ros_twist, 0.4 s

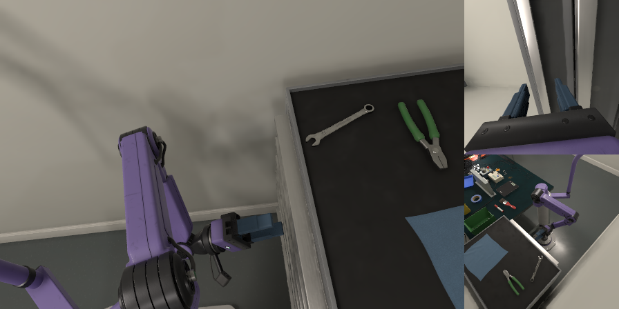R 350 -39 896, 67 -66 35, 24 -24 -94, 52. Camera 180 -183 1553, 32 42 -85, 65 -75 -12

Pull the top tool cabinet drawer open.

twist: {linear: {x: 0.018, y: -0.020, z: 0.011}, angular: {x: 0.00, y: 0.00, z: 0.00}}
gripper: {position: 0.047}
